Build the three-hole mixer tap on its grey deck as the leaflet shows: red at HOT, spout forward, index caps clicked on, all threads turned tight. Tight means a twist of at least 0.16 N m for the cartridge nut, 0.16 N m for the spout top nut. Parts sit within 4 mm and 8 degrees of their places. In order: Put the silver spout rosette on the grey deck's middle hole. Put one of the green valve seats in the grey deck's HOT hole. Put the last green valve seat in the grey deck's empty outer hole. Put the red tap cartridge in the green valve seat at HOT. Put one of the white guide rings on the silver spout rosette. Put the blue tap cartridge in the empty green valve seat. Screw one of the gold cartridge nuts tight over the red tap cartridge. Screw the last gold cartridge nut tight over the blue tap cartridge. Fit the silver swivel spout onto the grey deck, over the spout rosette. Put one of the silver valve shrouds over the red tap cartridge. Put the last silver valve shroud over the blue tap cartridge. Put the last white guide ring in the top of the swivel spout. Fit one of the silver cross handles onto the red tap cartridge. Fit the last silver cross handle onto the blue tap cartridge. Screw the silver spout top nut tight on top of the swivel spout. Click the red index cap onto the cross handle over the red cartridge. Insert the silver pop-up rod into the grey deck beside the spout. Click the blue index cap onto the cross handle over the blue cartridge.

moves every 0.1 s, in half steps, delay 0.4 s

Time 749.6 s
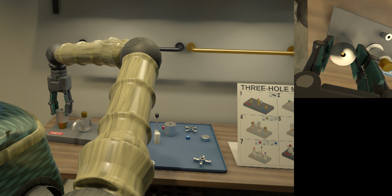C518 R414609537500600500599500483048e497538451

R499508498
R499518498
R500528500
R500530500
R500524500
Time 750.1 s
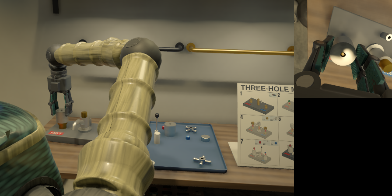C518 R414609537500600500599500483048e497538451

R500514500
R500506500
hold
hold
R499502498500500500510
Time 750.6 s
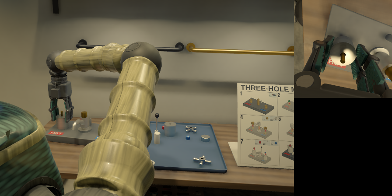C518 R414616537500600500599500483048e497541452

R499502498500500500509
hold
hold
R500492500
R500480500
R502462499
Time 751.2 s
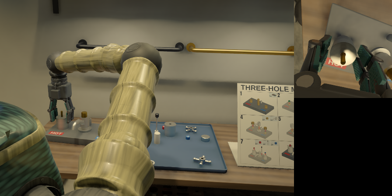C518 R414617537500600500599500483057e497542452

R504446501
R523442501500502500500
R551452502500506500500
R578468501498508501500
R593486501498508501500
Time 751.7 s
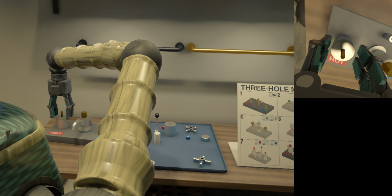C518 R415611537500600500599500483057e497540451

R602496502500508500500
R606500501500508500500
R606500501500510500500
R606500503500510500500
R606500503500510500500
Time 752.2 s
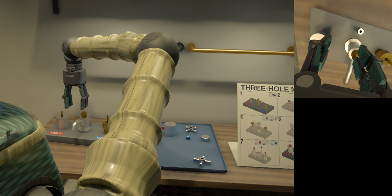C518 R433602537500600500597500477057e508534447

R606500503499510498500
R606502501499508498500
R604502501500508500500
R606500501500510500500
R608500500500510500500
